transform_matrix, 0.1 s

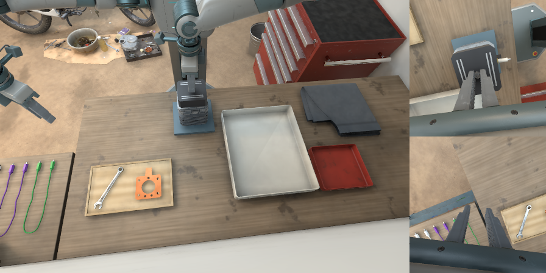R 558 -511 227, 0 0 -100, 52 85 0, 33. L 480 -19 220, 0 0 -100, -100 9 0, 12. Base. Camera 973 -44 813, -43 7 -90, 12 99 2
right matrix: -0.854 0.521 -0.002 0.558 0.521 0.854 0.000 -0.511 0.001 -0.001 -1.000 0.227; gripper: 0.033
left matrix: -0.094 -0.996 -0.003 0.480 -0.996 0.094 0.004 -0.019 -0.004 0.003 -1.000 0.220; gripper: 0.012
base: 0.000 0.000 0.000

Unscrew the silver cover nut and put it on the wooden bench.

right matrix: -0.854 0.520 -0.001 0.558 0.520 0.854 -0.001 -0.511 0.000 -0.002 -1.000 0.227
left matrix: -0.095 -0.995 0.004 0.481 -0.995 0.095 0.000 -0.020 0.000 -0.004 -1.000 0.225; gripper: 0.000
